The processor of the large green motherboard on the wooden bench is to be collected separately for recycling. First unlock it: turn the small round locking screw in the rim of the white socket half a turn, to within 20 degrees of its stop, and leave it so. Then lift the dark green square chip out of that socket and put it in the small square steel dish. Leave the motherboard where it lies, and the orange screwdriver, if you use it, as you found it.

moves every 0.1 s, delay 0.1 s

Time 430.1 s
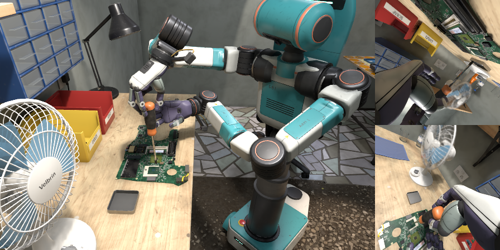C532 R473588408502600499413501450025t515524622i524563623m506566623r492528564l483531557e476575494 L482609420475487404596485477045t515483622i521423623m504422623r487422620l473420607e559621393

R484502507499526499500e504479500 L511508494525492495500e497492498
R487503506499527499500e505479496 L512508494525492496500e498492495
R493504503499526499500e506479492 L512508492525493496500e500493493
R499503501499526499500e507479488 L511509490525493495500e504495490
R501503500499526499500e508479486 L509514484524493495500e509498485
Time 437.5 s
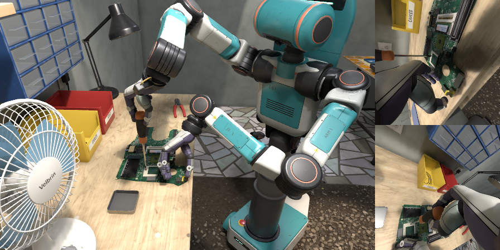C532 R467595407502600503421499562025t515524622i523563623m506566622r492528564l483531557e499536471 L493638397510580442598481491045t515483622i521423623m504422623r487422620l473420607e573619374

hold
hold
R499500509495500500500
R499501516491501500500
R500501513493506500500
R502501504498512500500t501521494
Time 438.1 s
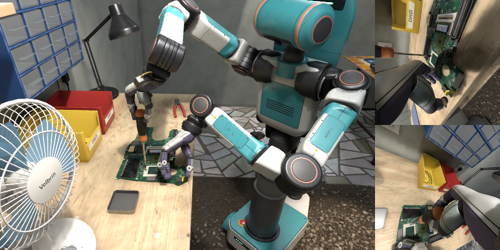C532 R466595411501600495423504563025t515524622i523563623m506566622r492528564l483531557e497535477 L493638397510580441598481491045t515483622i521423623m504422623r487422620l473420607e573619374

R503501498500514500500
R503500500501514500500e505500488
R502501501501514499500
R502501498501514500500
R499500491505509499500
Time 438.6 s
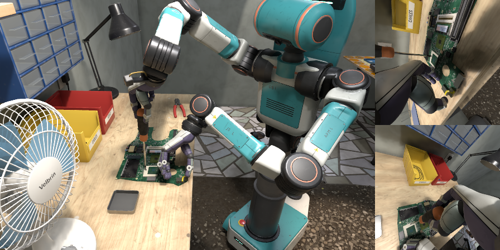C532 R467595411500600495442505581025t515524622i523563623m506566622r492528564l483531557e498535473 L493638397510580442598481491045t515483622i521423623m504422623r487422620l473420607e573619374

R495500484509503497500
R494501480511500496500
R495501481510500497500
R497501489506501499500
R499501498501503500500e506503491
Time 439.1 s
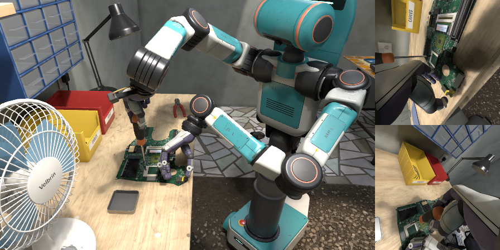C532 R465595403505599510447494584025t515524622i523563623m506566622r492528564l483531557e503544456 L493639397510581442598481491045t515483622i521423623m504422623r487422620l473420607e573619374

R502500509496502501500
R506500516492500503500
R507500520489500504500
R507501519490499503500
R504501512494494501500
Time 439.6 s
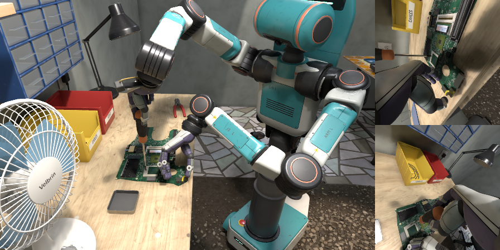C532 R467595409501600498449502586025t515524622i523563623m506566622r492528564l483531557e501538465 L493638397510580442598481491045t515483622i521423623m504422623r487422620l473420607e573619374

R500501504498489500500
R498500500500487500500
R498500500500487500500
R498501500500486500500
R498501500501486500500e499496509
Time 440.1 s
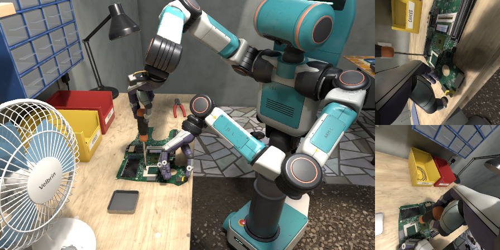C532 R467595411501600494432505573025t515524622i523563623m506566622r492528564l483531557e498534475 L493638397510581442598481491045t515483622i521423623m504422623r487422620l473420607e573619374

R498499500501488500500
R499499500500491500500
R499499499501492500500
R499499496502494500500
R501499493503501500500t499521493i499490497
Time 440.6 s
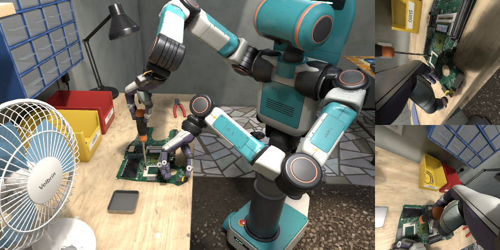C532 R466595411502600496419504558025t516525622i523563623m506566622r492528564l483531557e497533479 L493639397510580442598481491045t515483622i521423623m504422623r487422620l473420607e573619374

R501499491505507501500
R501499492505506501500
R501499494504502500500
hold
R500498500
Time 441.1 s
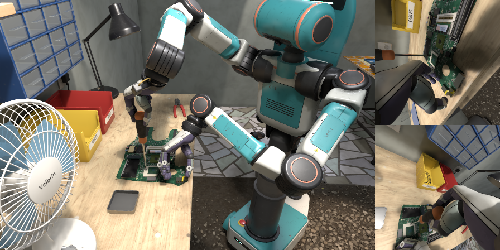C532 R466595407502600503423499564025t515525622i524563623m506566622r492528564l483531557e499535470 L493639397510580442598481491045t515483622i521423623m504422623r487422620l473420607e573619374

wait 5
R501497501
hold
hold
hold
R501499501499500500500 L501502500
R501498502498500500500 L501503500
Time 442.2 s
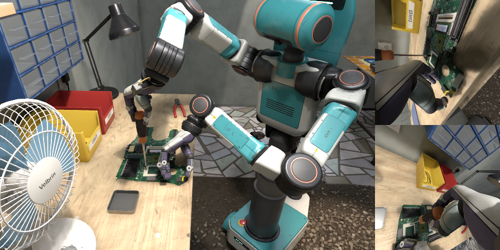C532 R466595407502600503423499564025t515525622i524563623m506567622r492528564l483531557e499535470 L493639397510581442598481491045t515483622i521423623m504422623r487422620l473420607e573619374

R501498502
R500499501499499501500 L501502500i500499500
R500500500500493501500
R500499500500486500500 Li500498500
R501499500500477500500e496494519
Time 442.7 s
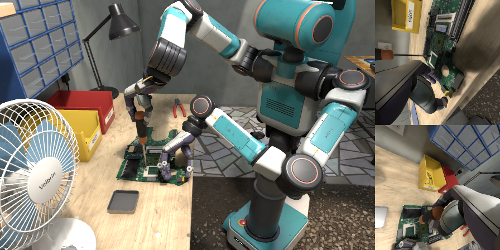C532 R467595408501600502418500558025t515525622i524563623m506566622r492528564l483531557e499535472 L493639397510581442598481490045t515483622i520424623m504422623r487422620l473420607e573620374

R500499500500470500500 Li501498500
R500499500500467500500
R500499500500467500500e491499530 Li501498500
R501499501500468500500 Li501497500
R501499500500468500500
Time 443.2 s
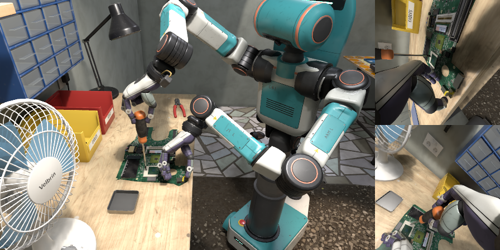C532 R466595408500600502400500504025t516525622i524563623m506566622r492528564l483531557e495533486 L493639397510581442598481491045t515483622i521424623m504422623r487422620l473420607e573620374

R500499500500467500500e489508530
R500499500500467500500
R501499500500467500500
R500499500500467500500e490515526 Li501497501
R500499501500467500500
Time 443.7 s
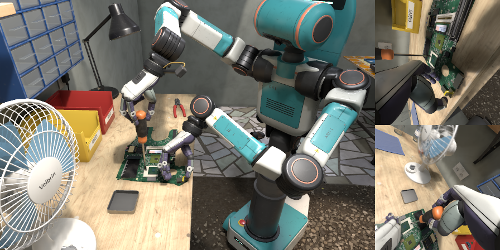C532 R467595408499600502417500444025t516525622i524563623m506566622r492528564l483531557e488538502 L493639397510581442598481491045t515483622i521423623m504422623r487422620l473420607e573620374

R500499501500467500500 Li502496500
R500499500500467499500t498521493i498490498m501489496 L500502500
R500499500500467499500e492518511
R500499500500467500500
R500499501500467500500 Li501495500
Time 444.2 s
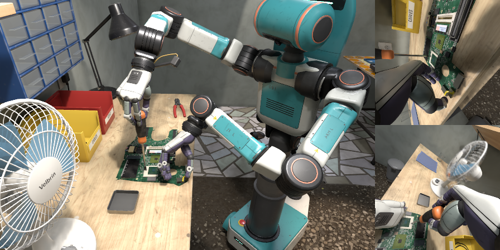C532 R467595407498600501466500406025t516525622i523563623m507567622r492528564l483531557e483548512 L493639397510581442598481491045t515483622i521423623m504422623r487422620l473420607e573620374

R500500501500467500500
R500499500500467500500
R500499500500467500500e495513486 Li501495500
R501499500500466501500
R501499501500466501500 Li501495500
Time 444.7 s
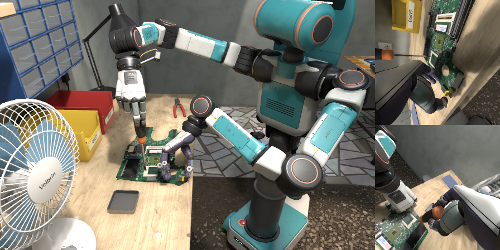C532 R467595407498600499527500404025t516525622i523563623m507567622r492528564l483531557e479558508 L493639397510581442598481491045t515483622i521423623m504422623r487422620l473420607e573620374

R500499500500467500500
R500500500500467500500e500505468
R501500500500468501500
R501499500501474501500
R500499500501481500500
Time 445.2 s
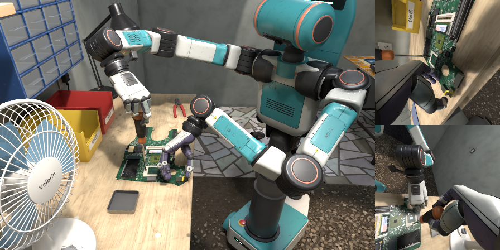C532 R467595407499600498578500437025t515525622i523563623m507567622r492528564l483531557e479563494 L493639397510581442598481491046t515483622i521422623m504422623r487422620l473420607e573620374

R500499500500490500500
hold
hold
Rt496521492m499490496
hold
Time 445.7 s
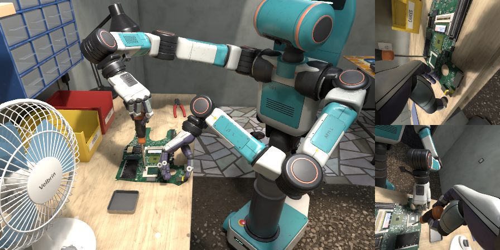C532 R467595407499600498585500447025t516525622i523564623m507566622r492528564l483531557e479564488 L493639397510581442598481491046t515483622i521422623m504422623r487422620l473420607e573620374

Li501497500
hold
hold
R499499501499505500500
R498499503497510500500 Li501498501
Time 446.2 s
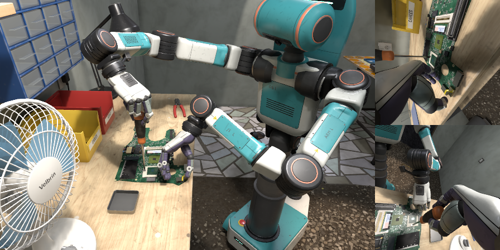C532 R467595407499600498584500446025t515525622i523564623m506567622r492528564l483531557e479564488 L493639397510581442598481491046t515483622i521421623m504422623r487422620l473420607e573620374

R499498507496510500500
R500497509495507500500e497498524
R500496507496504500500
R501494505497501500500 L501501500
R501492501499501501500t501520494m500488496 L501493503498500500500i501497499e496489498
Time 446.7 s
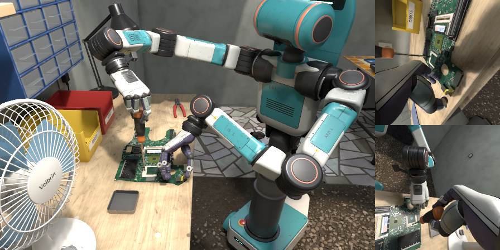C532 R466595410499600491576495435025t512525621i523563623m506568623r492528564l483531557e478564499 L493639397510581442598482490046t515483622i521421624m504422623r487422620l473420607e573620374

R501490498501502501500 L500483508495500500500e490475495
R501492497502507500500 L499474519489502501500i501501499e481463500
R500496498501512499500 L499471529483504503500i500503500e475466511
R500496500500518499500t503520493 L498469534481504504500i499503500e473477521
R500497499501523499500 L498471534480505503500
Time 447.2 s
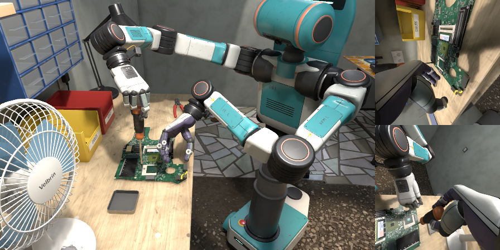C532 R466591409498600492566495425025t511525621i523562623m507568623r492528564l483531557e478562501 L492627406504567426598483490046t515483622i522421623m504422623r487422620l473420607e566606375

R501497497501525499500 L495476527478506503500
R501496497500526500500t504520493 L493482519476507504500
R500496498500526500500 L491487512476507505500
R501495498501525499500e505487511 L490490508476507504500
R500496497501525499500t505520494e506484508 L490491506476508504500e493492509
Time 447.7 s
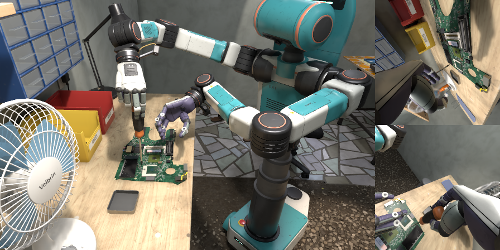C532 R466590408496600495523496403025t512525621i523562623m507567623r492528564l483531557e479558510 L488615417490529405598486485046t515483622i521422623m504422623r487422620l473420607e554595386

R500496497500525499500e507483506 L490491506476509504500e496503507
R501496498500525499500 L490492506476508504500e498508505
R502496498501525499500 L490492506476508504500e500509503
R504496498501526499500 L491492505479507503500e502510500
R508496498501526499500 L493493503482506503500e503511498
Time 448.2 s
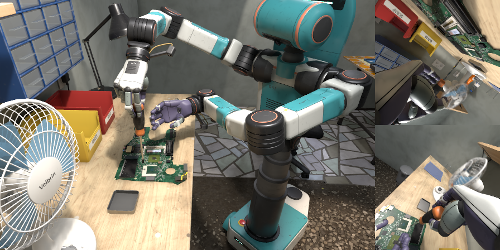C532 R466588407497600499475498403025t514525621i523563623m507567623r492528564l483531557e483549512 L481608420475483405596484477046t515483622i521422623m504422623r487422620l473420607e552595390

R512497500501525499500 L495495502487504502500e503509497
R514497500501525499500 L497497501492503502500e502505498
R514497501500523499500 L498498501496502501500
R512498500500519500500
R508499500501513500500
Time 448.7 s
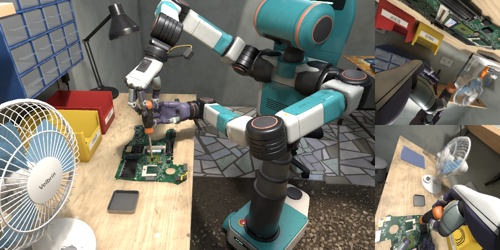C532 R473587407498600501434499424025t514524621i523563623m507567623r492528564l483531557e489538509 L479606421470465411595483475046t515483622i521422623m504422623r487422620l473420607e553599389

R506498500501509499500 L501500501500500500500
hold
R501499501500501500500
hold
hold
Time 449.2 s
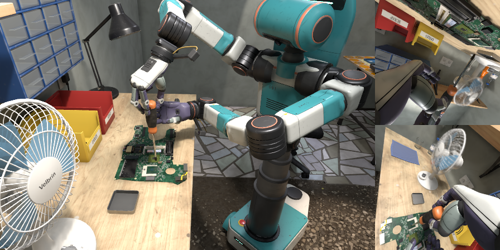C532 R475587407498600502426500432025t514524621i523563623m507567623r492528564l483531557e491535506 L479606421470465411595483475046t515483622i521422623m504422623r487422620l473420607e553599389

hold
L500499500
hold
R501500500
R501501500
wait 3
L499497495e503503496
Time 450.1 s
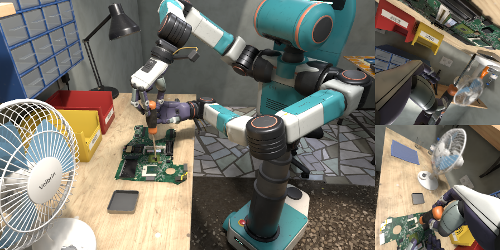C532 R475587407498600502426500432025t514524621i523563623m507567623r492528564l483531557e491535506 L479606421470465411595483475046t515483622i521422623m504422623r487422620l473420607e553599389

Rt504521494m499488495 L497493490501500500500e506505492
L495491485502500499500e508507490
L493489482e510509488
L494490482e510510489
L495493484
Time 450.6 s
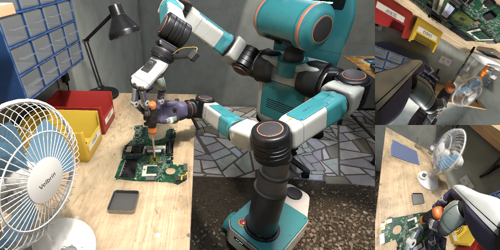C532 R475587407498600502426500432025t516524622i523563623m506566622r492528564l483531557e491535506 L476602415470467410595482474046t515483622i521422623m504422623r487422620l473420607e557602385

L497495488
Rt501521493 L498497493
L499498497
L500499499
hold
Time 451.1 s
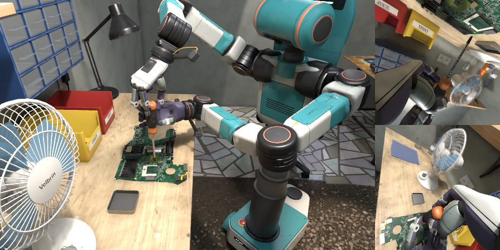C532 R475587407498600502426500432025t516524622i523563623m506566622r492528564l483531557e491535506 L474600409470467411595482474046t515483622i521422623m504422623r487422620l473420607e559602382

hold
Lt500499500i500502500m500502500r500502500l500502500
Lt500496500i500505500m500505500r500505500l500505501
Li500505500m500505500r500506500l500503501
Lt500496500i500505500m500505500r500506500l500503501
Lt500496500i500504500m500505500r500506500l500504500
Rt500521493 Lt500496500i500504500m500505500r500506500l500505500
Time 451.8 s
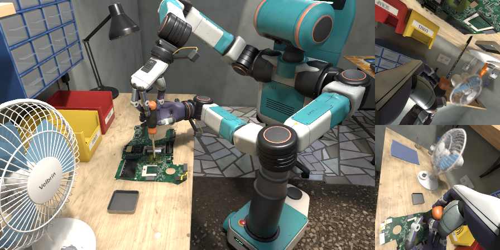C532 R475587407498600502426500432025t516524622i523563623m506566622r492528564l483531557e491535506 L474600409470467411595482474036t515479622i521428623m504428623r487428620l473424607e559602382

Lt500496500i500504500m500505500r500506500l500505500
Lt500501500i500504500m500505500r500506500l500507500
Li500505500m500505500r500506500l500506500
R501499500 Li500505500m500506500r500506500l500506500
Li500505500m500500499r500506500l500504500
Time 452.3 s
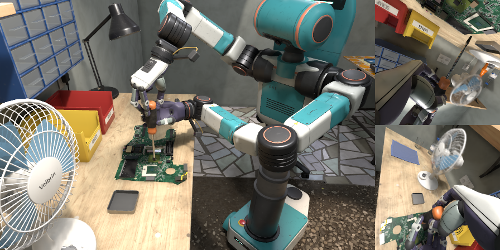C532 R475587407498600502426500432025t515524622i523563623m506566622r492528564l483531557e491535506 L474600409470467411595482474028t515478622i521434623m504435623r487438620l472434608e559602382

Li500505499m500499499r500506500l500504500
Lt500496500i500501500m500502499r500502500l500504500
Lt501489498i500503499m500505499
Lt501482496i500506499m500506499r500500499l500502500
Lt502480494i499510498m500507498r500501499
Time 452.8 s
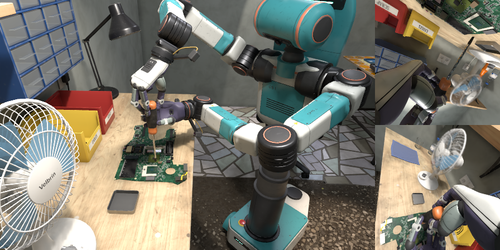C532 R475587407499600502426500432025t515524622i523563623m506566622r492528564l483531557e491535506 L474600409470467411595482474026t515478622i521437623m504437623r487442620l472440608e559602382

Lr501503499
Lt501481494i499512497m501509497r501505498l500502500
Li500511497
Lt501480494
Lr500502499
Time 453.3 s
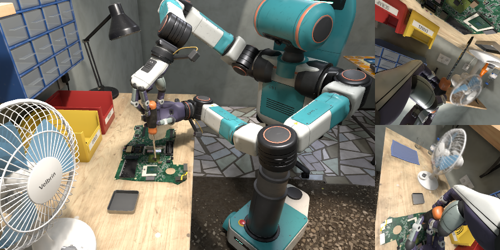C532 R475587407499600502426500432025t515524622i523563623m506566622r492528564l483531557e491535506 L474600409470467411595482474023t515477622i521439623m504438623r488443619l472443608e559602382

Rt500516495i499493498m500492497
Rt500505499i500498500m500497499r500500499
Rt500499500i500501500m500501500r500499500
Rr499500500
Rt500499500r500500499
Ri500501500m500501500r500501500
Rt500497500i500503500m500503500
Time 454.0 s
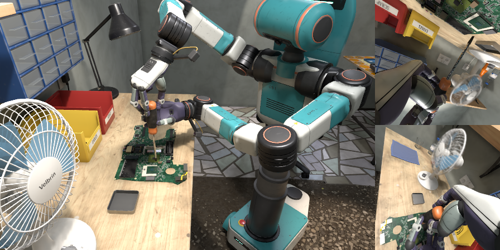C532 R475587407498600502426500432029t516522622i524565623m506568623r492528565l483531557e491535506 L474600409470467411595482474023t515477622i521439622m504438623r487443619l472443608e559602382

Rt499494500i500512500m500507500r500500503l500500503
Rt499492500i499515499m500510500r500500503l500500505
Rt500491500i500513499m500511500r499502509l500501510 Li499509498r500501500
Rt500492500i500509500m500509500l500500506
Rt500496500r499502506
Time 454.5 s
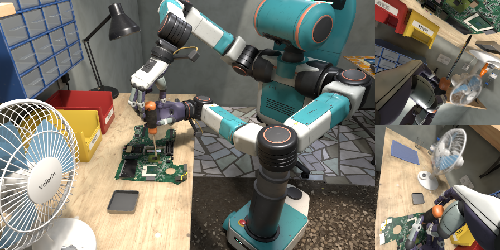C532 R475587407498600502426500432053t515513622i523581623m506581623r492530572l483531564e491535506 L474600409470467411595482474023t515477622i521438623m504438623r487444619l472443608e559602382

Rt500499500r500501503l500501502
Rr500501503l500501502
R500498500l500501505
R501487500
R501475500
R501470500
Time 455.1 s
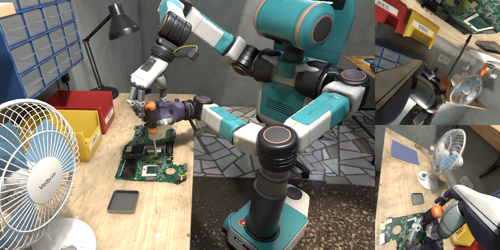C532 R475585407499600502426500432059t515511622i523584623m506584623r491532578l482532569e491534506 L474600409470467411595482474023t515477622i521439623m504438623r487444619l472443608e559602382

R501472500 L501499498501500500500
R501483500500497500500 L501498489506499499500
R500494499500494500500 L501498479512498498500
R499499500500491500500 L501498468517498497500
R499500500500488499500 L501498458521497497500
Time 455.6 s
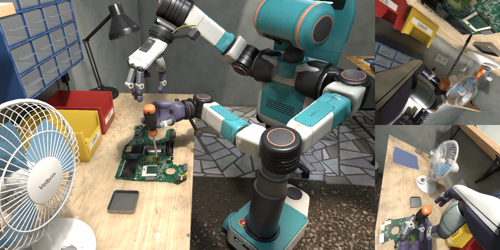C532 R475574407498600502430500429059t515511622i523584623m506584623r491532579l482532570e492533506 L475600405471476407595483474023t515477622i521439623m504438623r487444619l472443608e561603379

R499500500499487499500 L502499455523497497500
R499500500499487500500e496507505 L502503455524497496500
R499500500500487500500 L503507456524497496500t500479494m500509497e518502483
R499499500500487500500 L504510457524496496500e519502484
R498499500500487500500 L504513457524496496500
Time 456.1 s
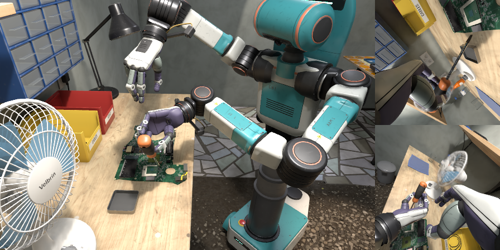C532 R474574406499600501449500414059t515511622i523584623m506584623r491532579l482532570e490537509 L476603380476520405596488473023t515477622i521439622m504438623r487444619l472443608e571605369

R498500500500487499500 L504517459524497496500
R499500500500487499500 L505520460524497496500
R499499500500487500500 L506522462525496497500
R499499500499487500500 L506526464525496497500i500509498m500509496r500499500
R499500500499487499500 L507529466524497496500
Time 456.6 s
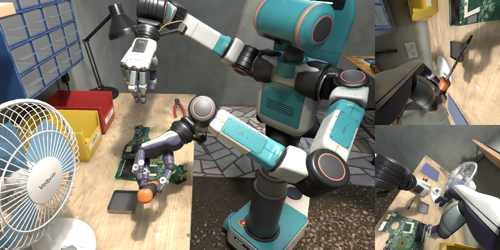C532 R473574406499600501472500404059t515511622i523584623m506584623r491532579l482532570e486542509 L478615358486564424597493476023t515477622i521439622m504438623r487444619l472443608e580609363

R499500500500488499500 L507531469525497496500
R499500500500488500500 L508532472524497496500
R500499500500489500500 L506532480517497497500
R499499500500491500500e499502496 L503528489510498499500
R499500501500493500500 L501522497
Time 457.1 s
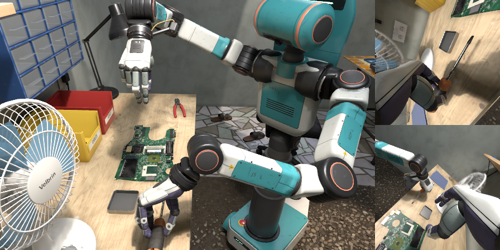C532 R473574406500600500496500400059t515511622i523584623m506584623r491532579l482532570e484547508 L482634343495590458598496479023t515477622i521439622m503439623r487443619l472443608e584613362

R500499501500495500500 L502515499
L501506501
hold
L500502500500500499500
hold
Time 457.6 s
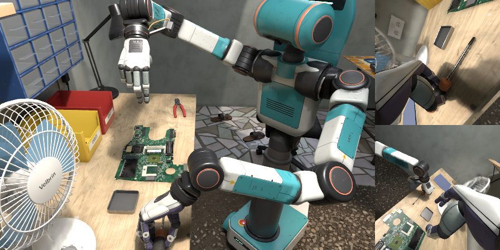C532 R472574406500600500503500400059t515511622i523584623m506584623r491532579l482532570e484547507 L482641342495592461598497480023t514477622i521439622m503439623r487443619l472443608e586616363

hold
hold
Rt500498500i499503499m500496499
Rt500492501i497509498m499484495
Rt500485501i495515497m499464481
Rt500483500i494515496m500463474
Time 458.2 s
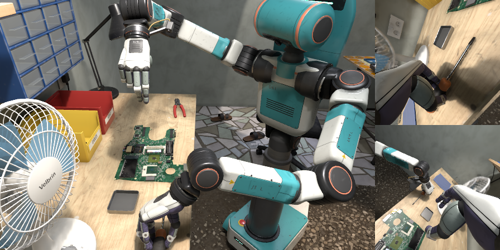C532 R472574406500600500503500400061t515506623i521591622m505573619r491532579l482532570e484547507 L482641342496592461598496480023t514477622i521440622m503439623r487443619l472443608e585616363

Rt500487499i495510497m501472472
Rm501487483
Rm501495490
Rm500498496 Lt501478493i500507498m501510496r500499501
Rm500499498 L500500500
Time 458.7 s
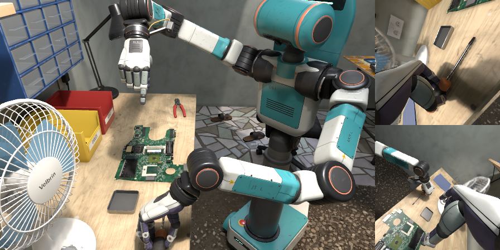C532 R472574406500600500503500400065t515490622i516603619m506537588r491532579l482532570e484547507 L482641342496592461598496480023t514477622i521440622m503439623r487443619l472443608e585616363

hold
Lr501504499
hold
Rt500501500i500499500 Lt501481495i500506499m501508497r500503499
Rt500505500i500496501 Lt500492499i500503500m500503499r500501500
Rt500508500i500493502 Lt499500500i500499500m500499500r500499500
Rt500510500i500491503 Lt500500499r500498500l500499500
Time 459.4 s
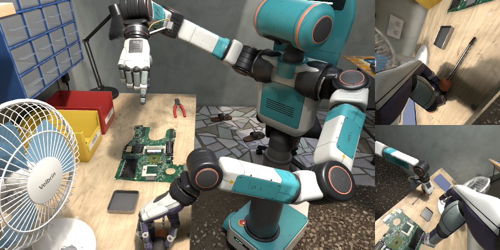C532 R472574406500600500503500400060t515493622i516601619m506536587r491532579l482532570e484547507 L482641342496592461598496480024t514479623i521439622m504439623r488443620l472443608e585616363

Rt500510499i499491502 Lt500500499i500499500m500499500r500498500l500498500
Rt500510495i499490495 Li500499500m500499500r500498500
Rt500511488i500490489 Lt500502500i500497500m500498500r500497500l500497500
Rt500509487i501490485 Lt500504500i500493500m500492500r500493500l502497500
Rt501509489i502490488 Lt501506500i500488500m500489500r500489500l500491500
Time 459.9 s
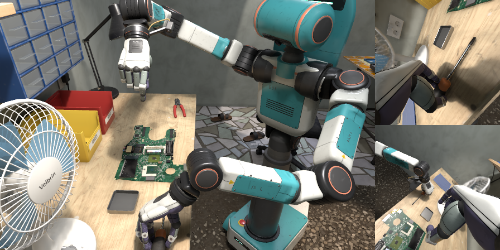C532 R472574406500600500503500400035t515511614i515584614m506536587r491532579l482532570e484547507 L482641342496592461598496480030t514481622i521436623m503436623r488439620l472440608e585616363

Rt501506495i501496494 Lt501506500i500487500m500488500r500485500l500483499
Rt501505497i501497498 Lt501505500i500489500m500490500r500490500l498482499
Rt500503499i500499499 Lt500502500r500490499l500487498
Rt500506499i500495499m500499498r500499497l500500499 Lt500499500
Rt500502499i500498500m501500500r500500499l500501501 Lt500498500
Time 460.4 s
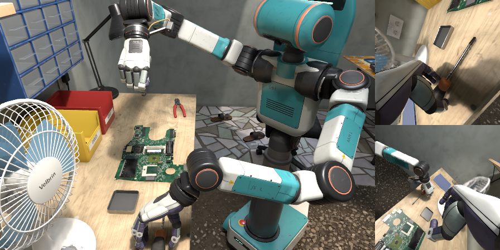C532 R472574406500600500503500400022t516519606i517577605m506536587r491532579l482532570e484547507 L482641342496592461598496480052t515487622i521420623m503420623r487421619l472419607e585616363

R501501500t500503499i500496499m500500499r500500498l500501500 Lr500499500
R501509500t500499500i500501500m500501501r500500501l500500502 L501495503t500499500
R500521500r500499500 L501489505
R499535501t500498500 L501481508
R499546501r500500499e494516509 L503474511
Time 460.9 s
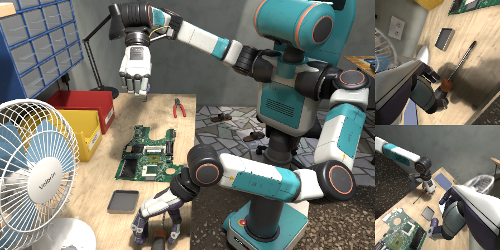C532 R472580406500600500503500400020t516521605i517575605m506536586r491531579l482532570e483549508 L483638343496592461598496480050t515485622i521420623m503420623r487419619l472418606e585615363

R500550501e494517507 L512470506
R501549501e494518506 L524469498
R500550501e494519504 L531470494
R500550501e495518504 L532470493
R500550502e495519501 L528473494
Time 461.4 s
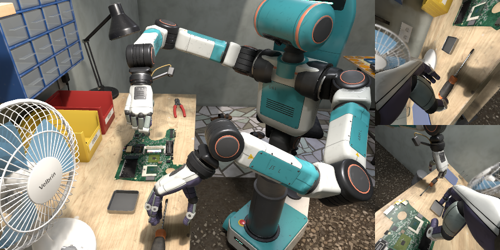C532 R472609406500600500503500400020t516521605i517575605m506537586r491531579l482532570e479559511 L493621344495592461598496480050t515485622i521420623m503420623r487419619l472418606e590610358

R500549501e495520500 L524477495
R499545501e496517498 L518483496
R500538501e497514498 L512488497
R500528501e498510498 L507494499
R500518500
